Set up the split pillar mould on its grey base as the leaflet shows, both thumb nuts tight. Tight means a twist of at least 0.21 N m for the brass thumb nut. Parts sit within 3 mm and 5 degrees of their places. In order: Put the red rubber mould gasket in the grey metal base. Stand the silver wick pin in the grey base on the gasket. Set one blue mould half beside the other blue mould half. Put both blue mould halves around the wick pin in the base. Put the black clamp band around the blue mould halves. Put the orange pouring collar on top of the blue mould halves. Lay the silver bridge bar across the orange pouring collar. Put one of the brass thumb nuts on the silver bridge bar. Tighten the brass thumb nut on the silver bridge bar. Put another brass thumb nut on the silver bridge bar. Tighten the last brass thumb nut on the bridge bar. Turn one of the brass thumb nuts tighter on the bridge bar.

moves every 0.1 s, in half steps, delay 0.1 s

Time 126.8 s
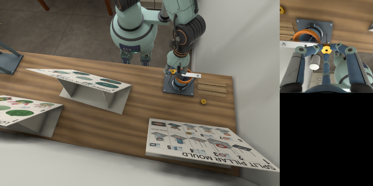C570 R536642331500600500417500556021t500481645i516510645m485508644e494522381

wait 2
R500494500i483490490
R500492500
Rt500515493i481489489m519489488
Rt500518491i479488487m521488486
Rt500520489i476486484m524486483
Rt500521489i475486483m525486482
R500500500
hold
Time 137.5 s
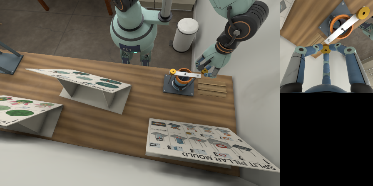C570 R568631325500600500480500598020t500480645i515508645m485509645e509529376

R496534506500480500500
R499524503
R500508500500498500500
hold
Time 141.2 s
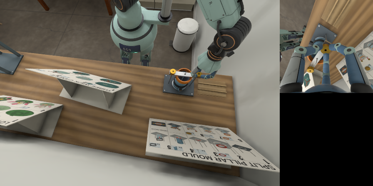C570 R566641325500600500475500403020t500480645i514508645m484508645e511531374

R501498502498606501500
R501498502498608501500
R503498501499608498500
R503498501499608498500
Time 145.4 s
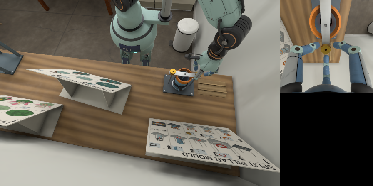C570 R566641326499600500556500583043t500471647i525515647m474515647e511531374

R498500501500394500500
R497500499500392500500
R499500498500392500500
R499500498500402500500
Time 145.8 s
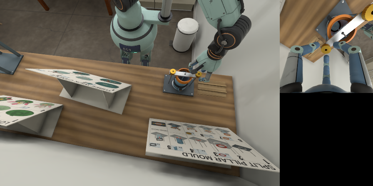C570 R566641326500600500478500598043t500471647i525515647m474515647e511531374

R500500500500438500500
R500500500500478500500
hold
hold
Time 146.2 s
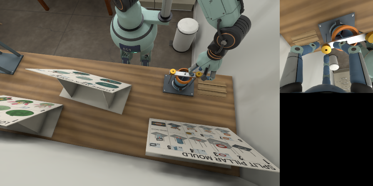C570 R566641326500600499444500583043t500471647i525515647m474515647e511531374

R498500501t500506500i494496500m505497500
R499502503500502500500t500512500i490494500m510494500
R499502503500504500500t500508500i493496499m508495500
R500500500t500507498i491494496m509495497
R500500500500502500500t500513493i483490490m516491491
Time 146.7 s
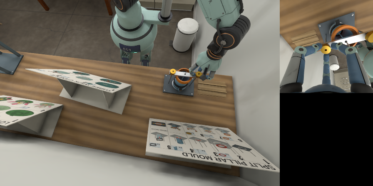C570 R566642326500600499445501583027t500479647i518511647m481511647e511531374

R500500500500502500500t500516492i481489489m518490489
R500498500500502500500t500517491i479488487m519489488
R501498502500510500500t500513494i484490491m514491492
R501498502500546500500i483490490m515491491
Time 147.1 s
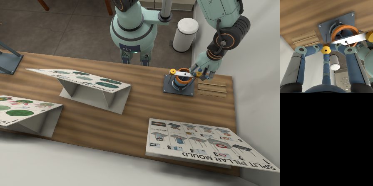C570 R566642326500600499446500584021t500481646i516509645m484509645e511531374

R501498502500586500500t500514493
R501498502500606500500t500516492i480489488m517489489
R501498502500608500500t500518490i477487485m520487487
R501498502500608500500t500521489i475486483m522486485
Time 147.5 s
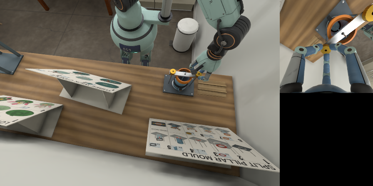C570 R566642326499600500497500600021t500480646i516509645m485509645e511531374

R503498501500608500500
R503498501500608500500
R503498501500608500500
R502498499500608500500
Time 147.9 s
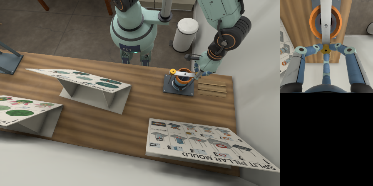C570 R566642326499600500570500571020t500481646i515509645m485509645e512531374

R502498499500610500500
R502498499498608501500
R500498500498608501500
R500498500499606498500
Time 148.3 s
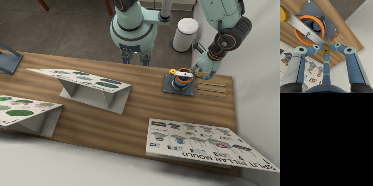C570 R567642326499600500600501497020t500481646i515509645m485509645e512532374

R500498500499608498500
R500496500500608500500
R500496500500608500500
R500498500500610500500
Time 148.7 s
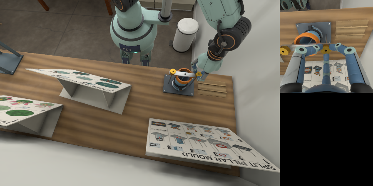C570 R567642326500600500567500426020t500481646i515509645m485509645e512532374

R500498500500608500500
R500496500500608500500t500519489i476487484m521485485
R498496501498608501500
R498498501498608501500
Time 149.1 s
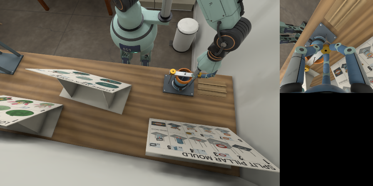C570 R566642326500600501492501400020t500481645i515509645m484509645e511532373

R498496501500610500500
R498496501499610498500t500520489i475485483m523485484
R499496503498608501500
R499496503500608500500
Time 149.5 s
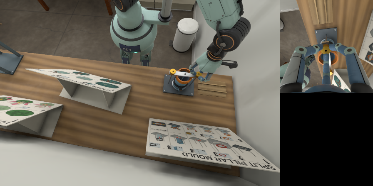C570 R566642325501600500422501438020t500481645i515509645m484509645e511531374

R499496503500608500500
R499496503500608500500
R501496502500602500500
R501496502500562500500
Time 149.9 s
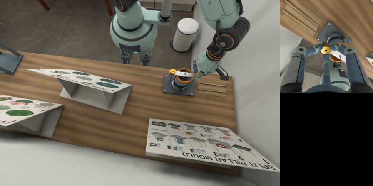C570 R566642326500600500401500514020t500481645i515509645m485509645e511531374

hold
hold
R501496502500500500500
Ri474486482m522484484
Rt500516492i480489487m517487488
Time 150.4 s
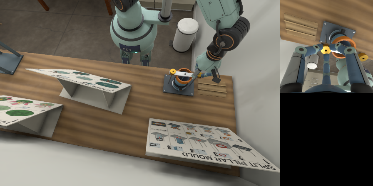C570 R566642326500600500409500541020t500481645i515509645m485509645e511531374

R500496500500498500500t500505498i493496497m506495497
R500496500500496500500t500499500i501500500m499501500
R501496502500496500500t500497500i503501500m498502500
R501498502500488500500t500496500i504502500m496502500
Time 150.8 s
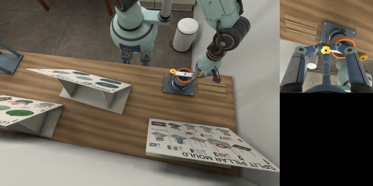C570 R566642326500600500408500539023t500480646i516510646m484510645e511531374

R500500500500452500500t500492500i508504500m492504500
R499500498500414500500i508505500m493504501
R499500498500396500500t500495501i506503501
R500500500500394500500m497501501
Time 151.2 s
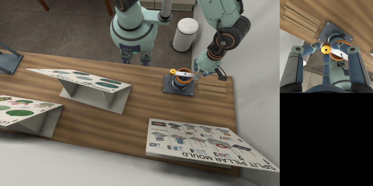C570 R566641326500600500400500505038t500472646i523513646m477513645e511531374

R502500499500392500500
R502500499500392500500m499500501
R502500499502392499500
R502500499502394499500
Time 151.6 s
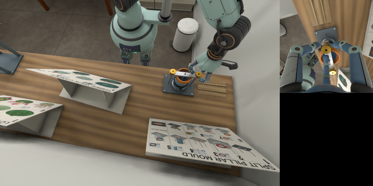C570 R566641326500600500428500431043t500470647i526515647m475514646e511531374

R500502500500392500500
R500500500500394500500
R503500501500392500500
R503500501500392500500
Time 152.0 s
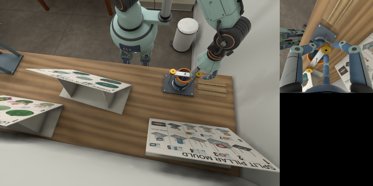C570 R566641326500600500499500400043t500470647i526515647m474514647e511531374

R501500502500392500500
R501500502500392500500
R501500502501394502500
R500500500501392502500
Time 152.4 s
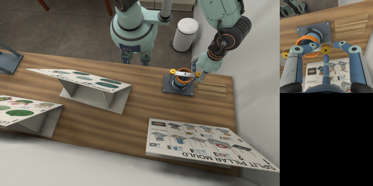C570 R567641326500600500572500431043t500470647i526515647m474514647e511531374

R498500501500392500500
R498500501500392500500
R499500503500392500500
R501500502500392500500
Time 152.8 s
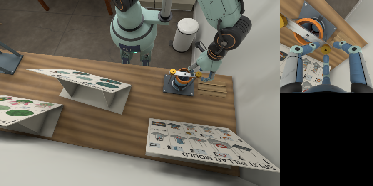C570 R566641326500600500600500505043t500470647i526515647m474514647e511531374

R500500500500394500500
R498500501500394500500
R498500501501392502500
R497500499500392500500
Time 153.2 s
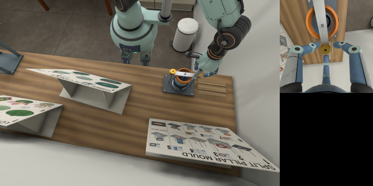C570 R566642326500600500565500576043t500470647i526515647m474514647e511531374

R499500498500390500500
R499500498500394500500
R500500500500394500500
R498500501500400500500
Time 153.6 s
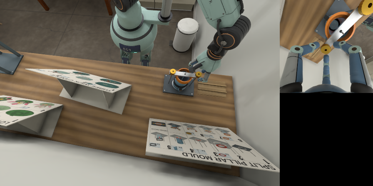C570 R566642326500600500490500600043t500470647i526515647m474514647e511531374

R498498501500438500500
R500500500500476500500
hold
hold
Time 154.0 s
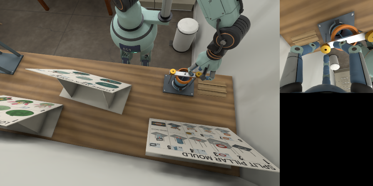C570 R566641326500600500445500583043t500470647i526515647m474514647e511531374

R499500498500502500500t500506500i495497500m506497500
Rt500512500i489494500m510494500
R499502498500504500500t500505500i496498500m503499500
Rt500508497i490495496m510494496
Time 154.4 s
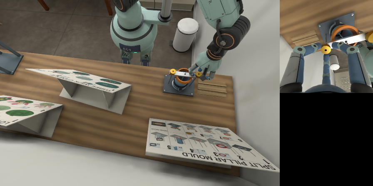C570 R566642326500600500445500584030t500478647i520511647m480511647e511531374

R500500500500502500500t500514493i482490490m519490489
R501498502500502500500t500522488i474485483m527485482
R498498501500502500500t500520490i478487486m525486484
R498498501500510500500t500515493i484491491m518489489
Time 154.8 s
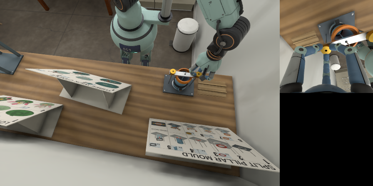C570 R566642326500600500447500585021t500480645i515508644m484509645e511531374

R501498502500546500500i484493491
R501498502500586500500
R501498502500604500500t500516492i482493489m519487488
R501498502500608500500t500518491i479491488m522486486
